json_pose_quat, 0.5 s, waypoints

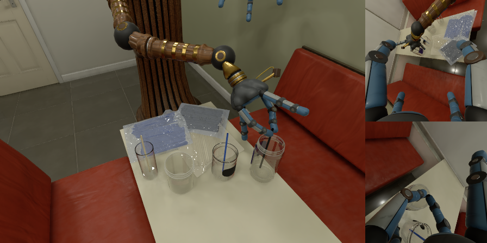R 1067 -7 968, 80 19 -58, 23 -97 0, 3, tips 0 -11 179, 138 0 165, 0 12 180, -138 0 164. L 654 168 1232, 58 -43 -69, -64 -77 -6, 195, tips 0 110 179, 110 0 179, 0 -110 179, -110 0 179. Camera 1419 -443 1461, -70 27 -67, 40 91 -5
{"right": {"position": [1.067, -0.007, 0.968], "rotation": [0.053, -0.882, -0.103, -0.457], "gripper": 0.003, "thumb": [0.000, -0.011, 0.179], "index": [0.138, 0.000, 0.165], "middle": [0.000, 0.012, 0.180], "ring": [-0.138, 0.000, 0.164]}, "left": {"position": [0.654, 0.168, 1.232], "rotation": [0.107, 0.860, -0.324, 0.380], "gripper": 0.195, "thumb": [0.000, 0.110, 0.179], "index": [0.110, 0.000, 0.179], "middle": [0.000, -0.110, 0.179], "ring": [-0.110, 0.000, 0.179]}}

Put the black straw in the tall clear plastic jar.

{"right": {"position": [1.066, -0.007, 0.952], "rotation": [0.053, -0.881, -0.102, -0.459], "gripper": 0.000, "thumb": [0.000, -0.009, 0.178], "index": [0.140, 0.000, 0.163], "middle": [-0.002, 0.007, 0.177], "ring": [-0.140, 0.000, 0.163]}}
